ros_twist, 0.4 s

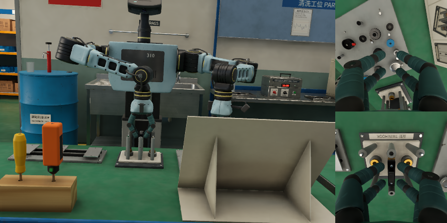R 427 18 100, 0 0 -100, 0 100 0, 21, tips 18 -19 131, 19 18 131, -19 18 131, -19 -18 131. L 524 295 125, 0 0 -100, 92 -40 0, 19, tips 18 17 131, 19 -18 131, -19 -18 131, -19 17 131. Base. Camera 1563 62 415, -98 4 -19, 4 100 5

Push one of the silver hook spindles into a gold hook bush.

right_twist: {linear: {x: -0.020, y: -0.151, z: 0.064}, angular: {x: 0.00, y: 0.00, z: -0.02}}
right_gripper: {position: 0.039}
right_thumb: {thumb_x: 0.000, thumb_y: 0.000, thumb_z: 0.000}
right_index: {index_x: 0.000, index_y: 0.000, index_z: 0.000}
right_middle: {middle_x: 0.000, middle_y: 0.000, middle_z: 0.000}
right_ring: {ring_x: 0.000, ring_y: 0.000, ring_z: 0.000}
left_twist: {linear: {x: 0.000, y: 0.000, z: 0.000}, angular: {x: 0.00, y: 0.00, z: 0.00}}
left_gripper: {position: 0.019}
left_thumb: {thumb_x: 0.000, thumb_y: 0.000, thumb_z: 0.000}
left_index: {index_x: 0.000, index_y: 0.000, index_z: 0.000}
left_middle: {middle_x: 0.000, middle_y: 0.000, middle_z: 0.000}
left_ring: {ring_x: 0.000, ring_y: 0.000, ring_z: 0.000}
cmd_vel: {linear: {x: 0.000, y: 0.000}, angular: {z: 0.000}}
